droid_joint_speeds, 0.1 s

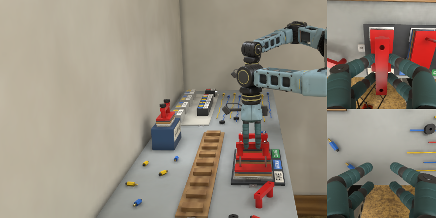R joints 108 72 -113 124 -89 82 -39, 392 -269 131, 0 0 -100, 1 -100 0, 27, tips 19 -22 131, 19 22 131, -19 22 131, -19 -21 132. L joints 65 79 -68 121 -96 90 -48, 396 320 122, 0 0 -100, 0 -100 0, 14, tips 19 15 131, 19 -15 130, -19 -15 131, -19 15 131. Torso joints 741. Base. Camera 393 1740 596, 19 -95 -24, -98 -18 -6

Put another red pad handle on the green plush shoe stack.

[0.00, 0.00, 0.00, 0.00, 0.00, 0.00, 0.00, 0.76, 0.000, 0.000, 0.000, 0.000, 0.000, 0.000, 0.000, 0.000, 0.000, 0.000, 0.000, 0.000, -0.16, -0.04, -0.11, -0.04, -0.18, -0.21, 0.01, 1.00, 0.000, 0.000, 0.000, 0.000, 0.000, 0.000, 0.000, 0.000, 0.000, 0.000, 0.000, 0.000, 0.000, 0.000, 0.000, 0.00]
